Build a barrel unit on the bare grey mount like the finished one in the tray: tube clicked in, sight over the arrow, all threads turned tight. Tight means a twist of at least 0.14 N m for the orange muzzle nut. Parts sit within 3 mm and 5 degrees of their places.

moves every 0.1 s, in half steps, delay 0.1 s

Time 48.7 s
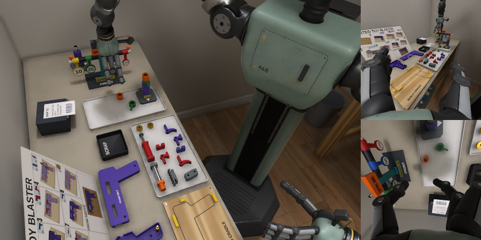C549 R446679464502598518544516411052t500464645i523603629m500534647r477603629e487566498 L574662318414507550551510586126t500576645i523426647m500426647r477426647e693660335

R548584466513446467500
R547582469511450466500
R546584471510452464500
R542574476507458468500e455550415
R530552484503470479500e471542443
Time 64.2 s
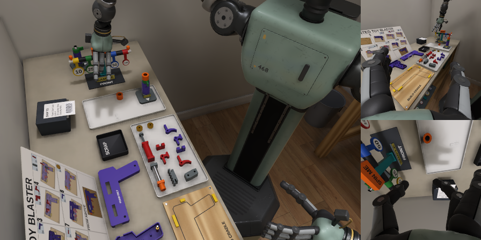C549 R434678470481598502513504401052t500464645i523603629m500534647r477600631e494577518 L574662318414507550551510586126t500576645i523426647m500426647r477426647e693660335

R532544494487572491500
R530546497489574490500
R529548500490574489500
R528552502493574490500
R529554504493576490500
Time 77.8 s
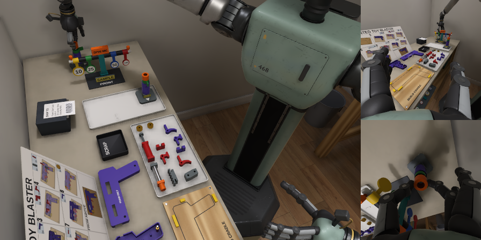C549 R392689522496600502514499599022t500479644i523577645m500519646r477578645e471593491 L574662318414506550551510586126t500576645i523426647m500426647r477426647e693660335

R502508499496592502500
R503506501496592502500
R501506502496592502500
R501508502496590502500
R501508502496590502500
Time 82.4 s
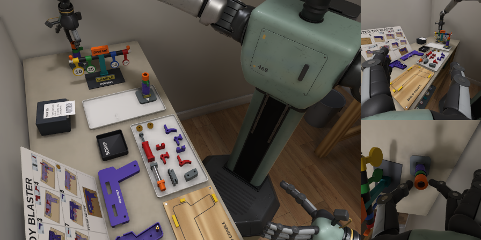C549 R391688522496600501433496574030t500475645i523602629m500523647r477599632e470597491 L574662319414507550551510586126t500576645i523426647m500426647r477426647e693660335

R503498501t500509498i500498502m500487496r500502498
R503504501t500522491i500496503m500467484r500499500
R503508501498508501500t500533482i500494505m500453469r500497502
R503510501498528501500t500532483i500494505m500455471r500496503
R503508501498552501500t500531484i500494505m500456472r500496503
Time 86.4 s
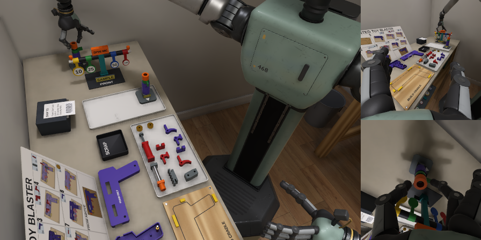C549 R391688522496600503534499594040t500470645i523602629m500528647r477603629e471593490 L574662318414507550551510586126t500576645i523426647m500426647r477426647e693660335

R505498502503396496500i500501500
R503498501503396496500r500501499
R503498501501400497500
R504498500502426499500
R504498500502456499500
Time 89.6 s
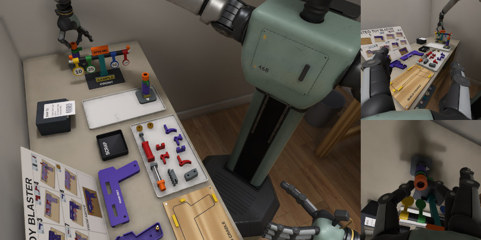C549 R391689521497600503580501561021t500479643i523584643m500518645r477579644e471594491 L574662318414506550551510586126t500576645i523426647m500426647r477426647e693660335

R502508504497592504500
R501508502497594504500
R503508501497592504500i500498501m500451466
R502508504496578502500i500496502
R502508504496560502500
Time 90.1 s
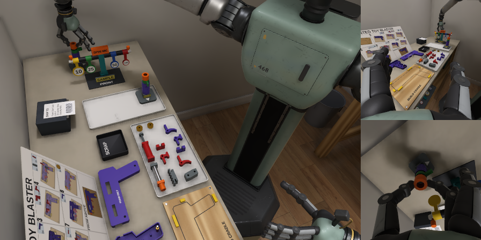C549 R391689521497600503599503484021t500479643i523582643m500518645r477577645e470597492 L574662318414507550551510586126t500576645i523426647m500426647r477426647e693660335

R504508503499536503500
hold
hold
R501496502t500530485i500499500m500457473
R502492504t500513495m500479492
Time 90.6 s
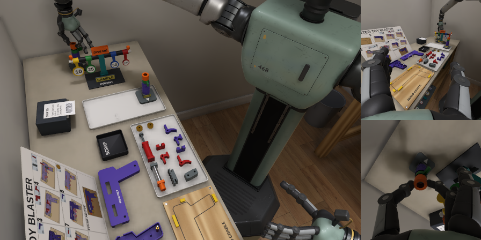C549 R391689521497600503595503469021t500479643i523580644m500518645r477577645e470597492 L574662318414507550551510586126t500576645i523426647m500426647r477426647e693660335

R502494504t500499500i500501500m500499500
Ri500501500m500500501
Rm500501500
Rt500501499
R504496500500488500500t500499499i500501499m500502499r500502499
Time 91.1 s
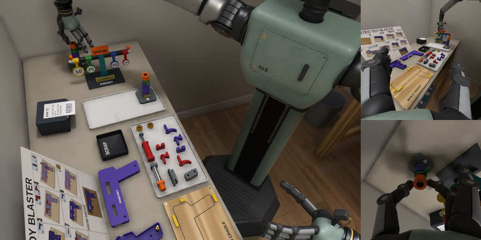C549 R391689522497600503595504468027t500476644i523581644m500520646r477577645e471596493 L574662318414507550551510586126t500576645i523426647m500426647r477426647e693660335

R503496501500470500500t500496500m500504500
R503496501502438499500t500496500
R504498500504410498500t500498500m500502500
R504498500503398496500t500499501i500510494m500503501r500510495
R504496500503398496500t500499501i500515491m500503501r500516491
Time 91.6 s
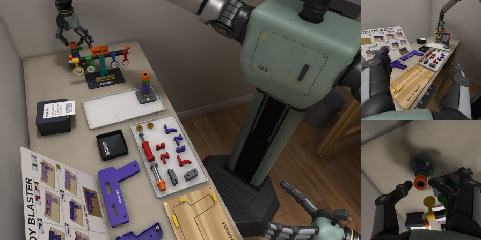C549 R391688522497600503595502531034t500473644i523583643m500524646r477581643e471594492 L574662318414507550551510586126t500576645i523426647m500426647r477426647e693660335

R504498503504396498500t500498501i500516490m500503501
R503498501504396498500i500511492r500512492
R504496500503396496500i500507494m500502500r500509493
R504496500501396497500r500507494
R503498501501396497500i500503498
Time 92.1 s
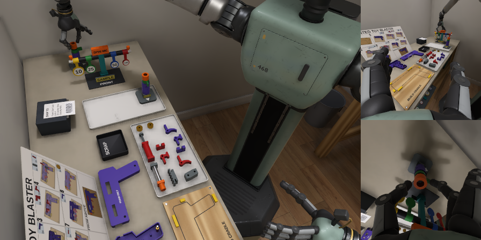C549 R391688522497600503526498597038t500471644i523598633m500528646r477600631e470594490 L574662318414507550551510586126t500576645i523426647m500426647r477426647e693660335

R503498501503396496500r500503498
R504498500503394496500i500504496
R504498500501402497500
R504498500501428497500
R504498500500458500500
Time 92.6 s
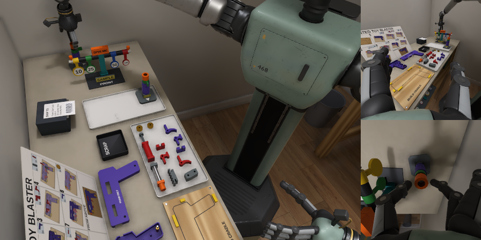C549 R391688522497600504441495581039t500471644i523602629m500528646r477603629e469599490 L574662318414507550551510586126t500576645i523426647m500426647r477426647e693660335

R503498501500480500500
hold
hold
R502496499498500501500t500501500m500499500
R502494499498492501500t500504500m500495500
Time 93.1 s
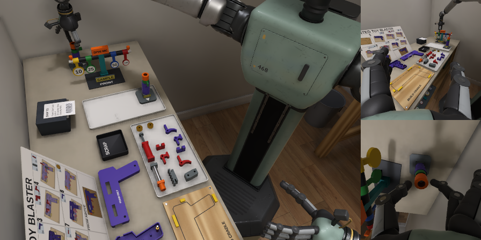C549 R391688522497600503434496575039t500471644i523602629m500528646r477603629e469600490 L574662318414507550551510586126t500576645i523426647m500426647r477426647e693660335

R500494500500486500500
R501496502500490500500t500504500m500495500
R503498501500496500500t500504500m500495500
Rt500504500m500496500
Rt500501500m500499500
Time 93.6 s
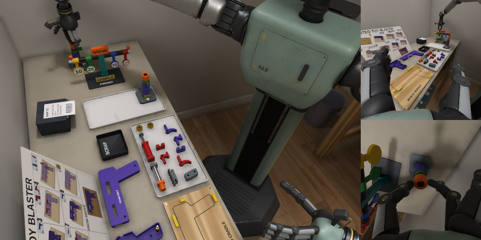C549 R390688522497600503428496570027t500476644i523602629m500521647r477603629e469601491 L574662319414507550551510586126t500576645i523426647m500426647r477426647e693660335

R504502498t500513496i500497503m500479492r500498501
R502508499500504500500t500526488i500495504m500460478r500496504
R503510501500522500500t500535480i500494505m500450464r500494505
R503508501499542503500t500534481i500494505m500452466r500494505
R503506501499566503500i500494505m500452466r500494505
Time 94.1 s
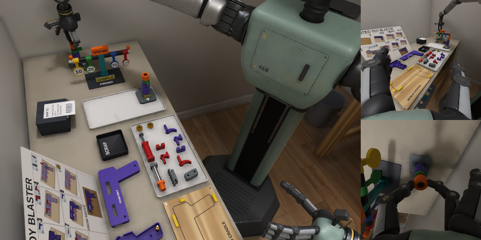C549 R390689522497600503440495580021t500480643i523597634m500519645r477597634e469600491 L574662318414507550551510586126t500576645i523426647m500426647r477426647e693660335

R503506501497582504500i500493505m500451465r500494505
R501506502497590504500t500533482i500493504r500493505
R501506502497592504500i500493504
R501506502499594503500i500493504
R503506501499592503500i500493504r500497502
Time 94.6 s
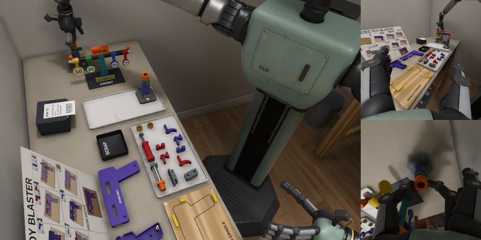C549 R390689522496600504517497599021t500480643i523587640m500519645r477589640e470596490 L574662318414506550551510586126t500576645i523426647m500426647r477426647e693660335

R503508501497592504500i500493504r500497502
R501508502497592504500i500493503
R501506502497592504500
R501508502497592504500
R501508502497592504500
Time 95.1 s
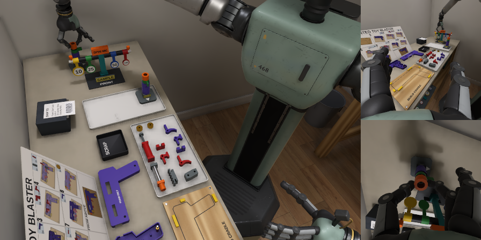C549 R390689522497600505585500552021t500480643i523578645m500519645r477586642e470595490 L574662318414506550551510586126t500576645i523426647m500426647r477426647e693660335

R501508502497592504500
R501508502497590504500
R501508502497578504500
R501508502497562504500
R501508502498536501500
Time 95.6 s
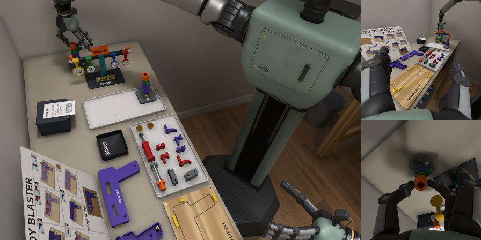C549 R391689522497600504598503481021t500479643i523577645m500519645r477586642e470598491 L574662318414507550551510586126t500576645i523426647m500426647r477426647e693660335

R501508502500514500500
hold
hold
R501494502t500522491m500467484
R501490502t500504499m500493499
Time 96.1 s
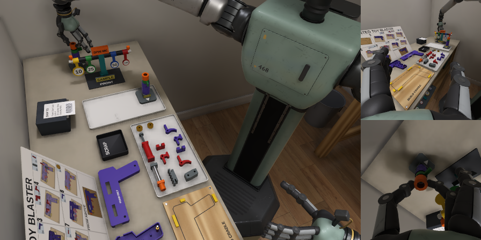C549 R391689522498600504597503475022t500479643i523577645m500519645r477586642e470598491 L574662318414507550551510586126t500576645i523426647m500426647r477426647e693660335

Rt500500499m500500501
Rt500500499m500500499
Rt500500499m500500499
R504496500499498503500m500500499
R504496500500488500500t500497500i500502499m500503500r500501499
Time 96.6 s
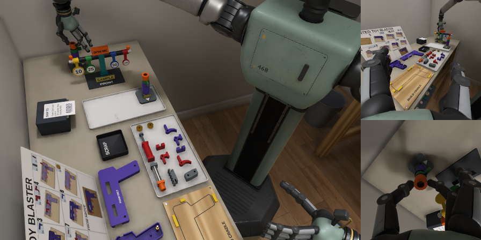C549 R390689522498600504597503476027t500476643i523577645m500521645r477586642e470597491 L574662318414507550551510586126t500576645i523426647m500426647r477426647e693660335

R503496501502470499500t500496500m500504500
R503496501502438499500
R504496500501410497500i500509495m500503500r500507496
R504496500500398496500t500498501i500516491m500503501r500511492
R503498501500398496500t500498501r500511492
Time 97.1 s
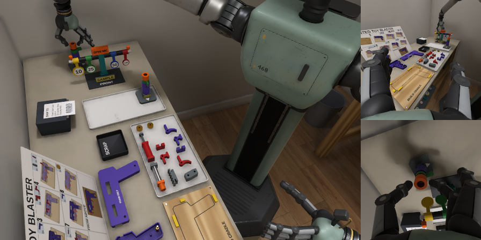C549 R390688522498600504592501538035t500473644i523586640m500526646r477592638e470595491 L574662318414507550551510586126t500576645i523426647m500426647r477426647e693660335

R504498503502396495500i500514491m500502501r500509493
R504498503503396496500i500510493r500506495
R504498500501394497500
R504498500500396496500i500503497r500502498
R504496500500396496500r500503497
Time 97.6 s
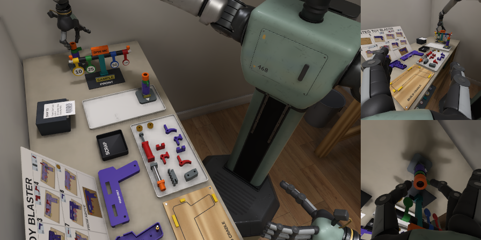C549 R390688522499600504518496598038t500471644i523602630m500527647r477600632e470597490 L574662318414507550551510586126t500576645i523426647m500426647r477426647e693660335

R504498500500396496500i500501499
R503498501500396496500i500504496
R503498501500400496500i500504496e497518504
R504498500500428496500i500504496r500504497
R504496498499458498500e499498498
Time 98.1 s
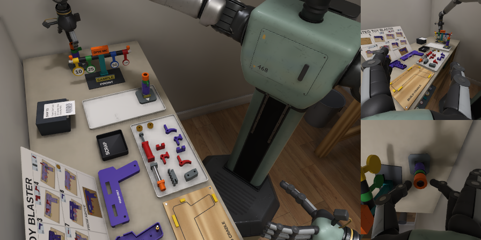C549 R390689522499600504435496576038t500471644i523600632m500527647r477601631e469601491 L574662319414507550551510586126t500576645i523426647m500426647r477426647e693660335

R504498500500480500500r500502498
hold
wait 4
R503496501
hold
R503498501
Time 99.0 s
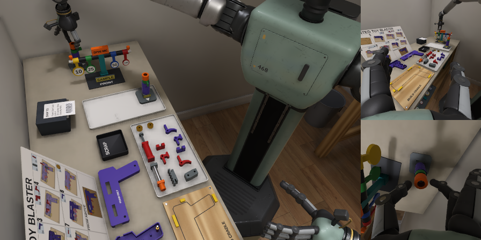C549 R390689522499600504429496570038t500471644i523600632m500527647r477603629e469600490 L574662318414507550551510586126t500576645i523426647m500426647r477426647e693660335

hold
hold
Rt500503500i500503497m500497500
R502494499t500504500m500495500
R501494497
Rt500504500i500503497m500495500
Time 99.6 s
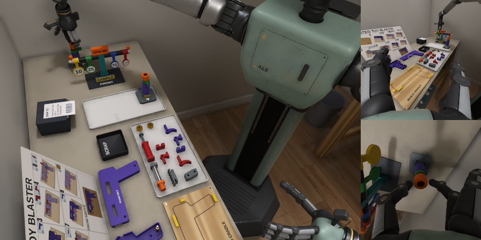C549 R390688522499600504429496570032t500474644i523599632m500524647r477603629e469601490 L574662318414507550551510586126t500576645i523426647m500426647r477426647e693660335

Rt500504500m500495500
R503496501
R503498501m500495499
R504504500t500516495i500501499m500475489r500496503
R504510500500512500500t500529486i500499501m500458474r500494505
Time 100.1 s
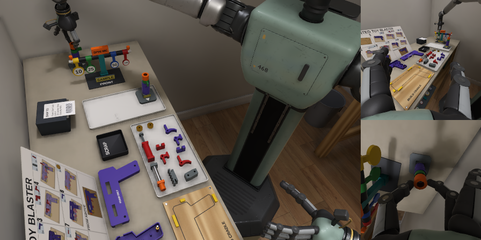C549 R390689522499600504429496570024t500477644i523599633m500519646r477602630e469601490 L574662318414507550551510586126t500576645i523426647m500426647r477426647e693660335

R504510500499532503500t500533482i500496503m500453467r500494505
R503508501499554503500t500530484i500495504m500456471r500494505
R503506501499574503500t500531484i500494504m500454470r500494505
R503504501499588503500t500532483i500494504m500452468r500493505
R503506501500590504500i500495503m500452467r500493504
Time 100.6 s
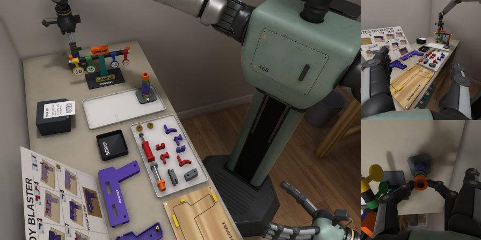C549 R390689522499600504475496597021t500480643i523591639m500519645r477593637e469599490 L574662318414507550551510586126t500576645i523426647m500426647r477426647e693660335

R503506501500590504500i500494504r500493504
R503506501499590503500i500494503m500452468r500493504
R501508502499592503500i500495503r500493504
R501508502502590504500
R500508500502590504500i500496502m500453468r500495502
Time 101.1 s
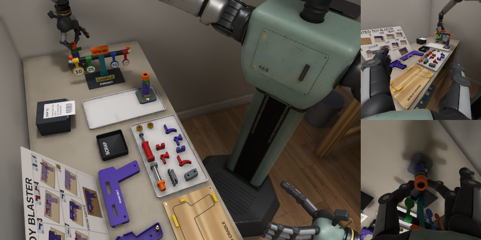C549 R390689522499600505556497583021t500480643i523584643m500519645r477582643e469598490 L574662318414506550551510586126t500576645i523426647m500426647r477426647e693660335

R502508499499590503500i500498501
R503508501499590503500i500498501r500497501
R501508502499590503500
R503508501500590504500
R503508501500590504500
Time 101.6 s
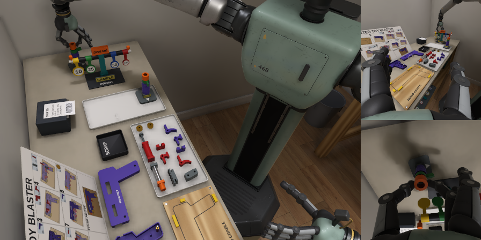C549 R390689522499600505599500514021t500480643i523581644m500519645r477578645e469600490 L574662318414507550551510586126t500576645i523426647m500426647r477426647e693660335

R503508501499580503500
R501508502499564503500
R501508502499540503500t500533482i500499500m500452467
hold
hold
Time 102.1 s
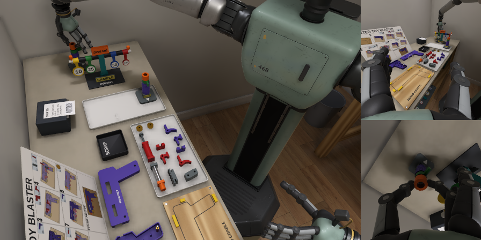C549 R390689522499600504594502467021t500479643i523580644m500519645r477578645e468603490 L574662318414506550551510586126t500576645i523426647m500426647r477426647e693660335

R501494502t500530484i500498501m500455471
R501490502t500515495i500499500m500477491
Rt500499500i500501500m500499500
Ri500501500m500499500
Ri500501500m500500499
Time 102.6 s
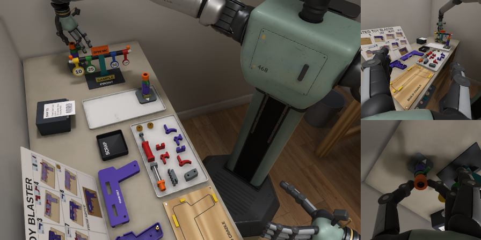C549 R390689522500600504594502467025t500477644i523580644m500520646r477578645e469602490 L574662318414507550551510586126t500576645i523426647m500426647r477426647e693660335

Rt500500499m500500499
R504496500500488500500t500499499m500501499
R504496500500470500500t500495500i500504498m500505500r500504498
R504496500501438497500t500494501i500512493m500507501r500513493
R504496500501410497500i500513492r500514492
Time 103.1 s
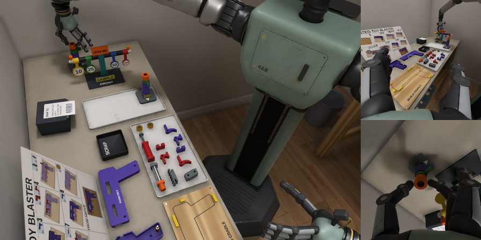C549 R390689522499600505600501491034t500473644i523584642m500525646r477582643e469600490 L574662318414507550551510586126t500576645i523426647m500426647r477426647e693660335

R504496500500398496500t500497501i500512492m500503501r500513492
R504498500500396496500i500511492r500511492
R504498503500396496500i500509493r500509493
R504496503499396498500i500506495r500507495
R505498502498396496500i500503497
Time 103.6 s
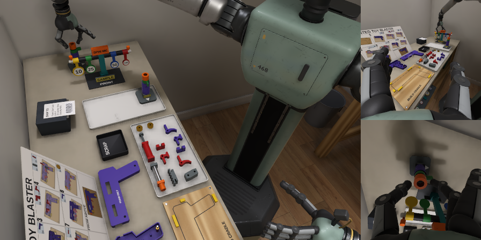C549 R390688522499600504562497578039t500471645i523601631m500528647r477600631e470597490 L574662318414507550551510586126t500576645i523426647m500426647r477426647e693660335

R504498500500396496500r500503498
R503498501500398496500i500502498
R503498501498398496500
R504498500498394496500
R504498500498400496500
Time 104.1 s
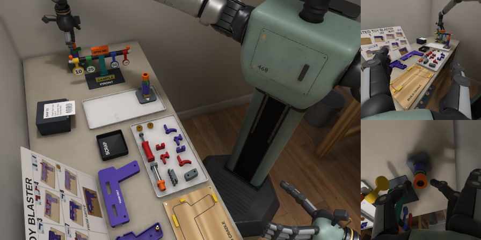C549 R390689522500600504469496595039t500471645i523601631m500528647r477603629e469600490 L574662318414507550551510586126t500576645i523426647m500426647r477426647e693660335

R504496500499426498500i500503497
R504498500499458498500e501504502
R502496499500480500500
hold
R503496501500500500500
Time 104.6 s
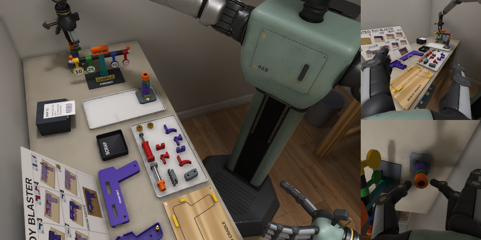C549 R390688522499600504435496576039t500471645i523601631m500528647r477603629e469601491 L574662318414507550551510586126t500576645i523426647m500426647r477426647e693660335

R504498500
hold
hold
Rt500501500i500502498m500498500
R500496500500498500500t500504500m500495500
R500496500500496500500
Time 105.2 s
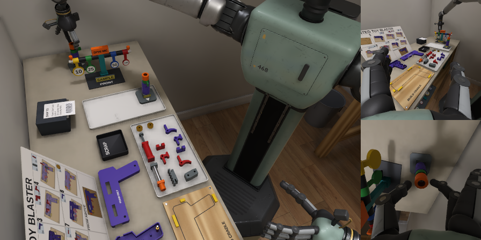C549 R390688522500600504434497575037t500471645i523600632m500526647r477603629e469602491 L574662318414507550551510586126t500576645i523426647m500426647r477426647e693660335

Rt500504500m500495500
Rt500504500m500495500
Rt500504500
Rt500504500m500499500
R502502499t500509497i500502498m500485494r500499501
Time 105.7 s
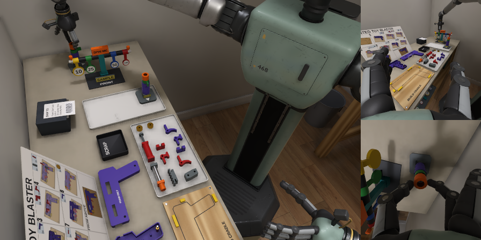C549 R390688522500600504433497575027t500477645i523600632m500521647r477603629e469602491 L574662318414507550551510586126t500576645i523426647m500426647r477426647e693660335

R502508499500502500500t500522491i500499501m500465482r500496503
R503510501499520503500t500533482i500496503m500451466r500493506
R503508501499542503500t500533481i500494505m500452466r500494505
R503506501499566503500t500534481i500493505m500451466r500494505
R503506501502582504500i500493505m500451465r500494505
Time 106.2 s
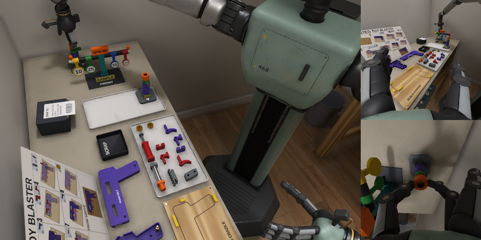C549 R390689522499600504457496590021t500480643i523594636m500519645r477596635e469602491 L574662318414507550551510586126t500576645i523426647m500426647r477426647e693660335

R502506499502590504500r500494505
R503506501500592504500i500495503
R501508502500592504500
R501508502499592503500t500533482i500496502
R501508502499592503500i500496502
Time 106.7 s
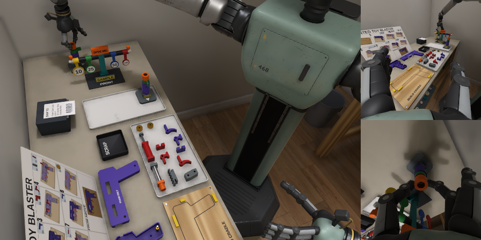C549 R390690521499600504540496592021t500480643i523586641m500519645r477588641e469599490 L574662318414506550551510586126t500576645i523426647m500426647r477426647e693660335

R501508502502590504500i500496502r500501499
R501508502502590504500i500496502
R501508502499592503500i500496502
R501508502499594503500
R501508502500592504500i500497501m500451466
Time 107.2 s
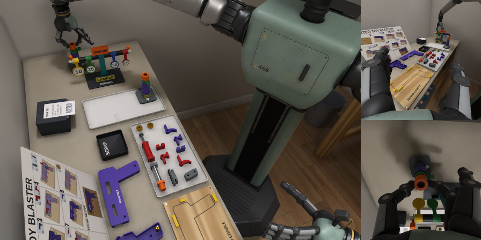C549 R390690521500600504595499531021t500480643i523581644m500519645r477585643e469602490 L574662318414506550551510586126t500576645i523426647m500426647r477426647e693660335

R501508502500590504500
R503508501501576502500
R503508501501560502500
R503510501501536502500
R503508501498514501500
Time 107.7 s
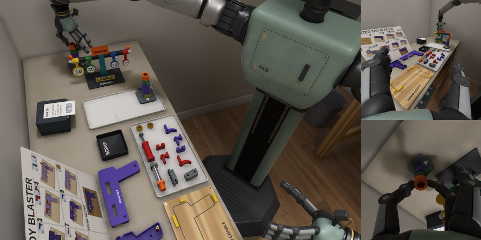C549 R390690522500600505596501471021t500480643i523579645m500519645r477585643e468604489 L574662318414507550551510586126t500576645i523426647m500426647r477426647e693660335

hold
hold
hold
R501496502t500521491i500499500m500466483r500503498
R503494501t500504499i500499500m500493499r500501500
Rt500499500i500501500m500500501
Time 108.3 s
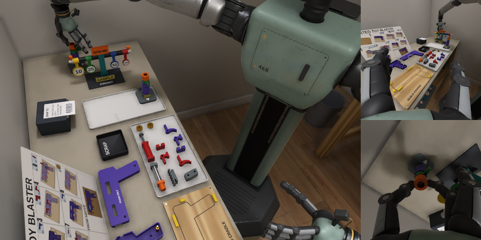C549 R390689522501600504595501469022t500479643i523578645m500519645r477584643e468604489 L574662318414507550551510586126t500576645i523426647m500426647r477426647e693660335

R503496501i500501500m500501500
Rt500500499
Rm500500499r500499501
R504498500500488500500t500497500i500503499m500504500r500501499
R504496500502470499500t500494501i500512493m500506500r500509494
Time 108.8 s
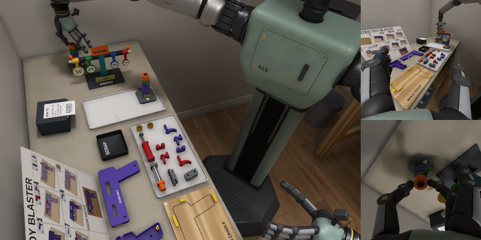C549 R389689522500600504596501470027t500476643i523579645m500522646r477585642e468604489 L574662318414507550551510586126t500576645i523426647m500426647r477426647e693660335

R503496501502438499500t500492501i500514492m500506500r500507495
R503496501499410498500t500495501i500513491m500504501r500513490
R504496500498398496500t500498501i500512492r500508494
R505496502498396496500i500510493r500510492
R505498502498396496500r500507494
